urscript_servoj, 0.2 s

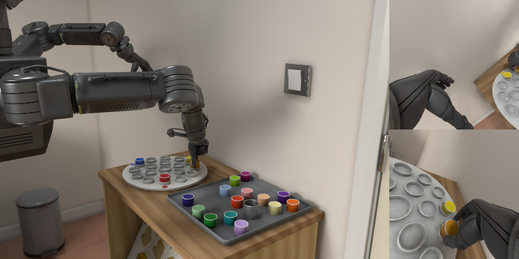R joints 92 18 -122 74 91 -24 16, 611 -20 40, 0 0 -100, 71 71 0, 18, tips 13 18 105, 13 59 105, 5 38 53, -9 36 47, -19 35 43. L joints 129 54 -115 111 82 -68 59, 535 216 304, 0 0 -100, -100 0 0, 81, tips 13 10 103, 18 -89 104, 3 -90 105, -11 -90 102, -24 -88 86. Torso joints 739. Base. Camera -52 -960 481, 55 79 -27, 82 -58 -1
servoj([1.6118, 0.3212, -2.1286, 1.2999, 1.5829, -0.4257, 0.2735]) # right
rq_move(198) # right
set_thumb([0.013, 0.018, 0.105]) # right
set_index([0.013, 0.059, 0.105]) # right
set_middle([0.005, 0.038, 0.053]) # right
set_ring([-0.009, 0.036, 0.047]) # right
set_little([-0.019, 0.035, 0.043]) # right
servoj([2.2428, 0.9406, -2.0052, 1.9443, 1.4263, -1.1813, 1.0288]) # left
rq_move(0) # left
set_thumb([0.013, 0.010, 0.103]) # left
set_index([0.018, -0.089, 0.104]) # left
set_middle([0.003, -0.090, 0.105]) # left
set_ring([-0.011, -0.090, 0.102]) # left
set_little([-0.024, -0.088, 0.086]) # left
set_torso([0.739])
set_base([0.000, 0.000, 0.0000])

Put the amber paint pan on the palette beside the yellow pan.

servoj([1.5958, 0.3166, -2.1276, 1.2843, 1.5812, -0.4199, 0.2653]) # right
rq_move(247) # right
set_thumb([0.013, 0.029, 0.102]) # right
set_index([0.014, 0.049, 0.102]) # right
set_little([-0.019, 0.035, 0.042]) # right
servoj([2.2411, 0.9385, -2.0055, 1.9410, 1.4267, -1.1802, 1.0277]) # left
set_base([0.000, 0.000, -0.0001])
